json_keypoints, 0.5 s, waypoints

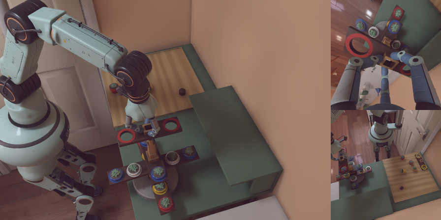R 446 -299 347, 4 1 -100, 98 20 4, 24, tips 0 -16 143, 21 9 145, -20 8 146. Base. Camera 473 -899 1130, 4 65 -76, 99 -11 -4
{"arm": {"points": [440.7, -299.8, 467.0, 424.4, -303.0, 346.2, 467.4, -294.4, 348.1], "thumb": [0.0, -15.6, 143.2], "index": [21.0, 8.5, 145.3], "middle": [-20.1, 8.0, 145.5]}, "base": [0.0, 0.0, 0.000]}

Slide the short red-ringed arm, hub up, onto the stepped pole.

{"arm": {"points": [435.5, -298.8, 450.7, 431.8, -301.7, 329.9, 460.0, -295.7, 332.4], "thumb": [0.0, -10.5, 140.4], "index": [2.0, 4.5, 137.2], "middle": [-0.1, 4.0, 136.5]}, "base": [-0.3, -0.1, 0.000]}
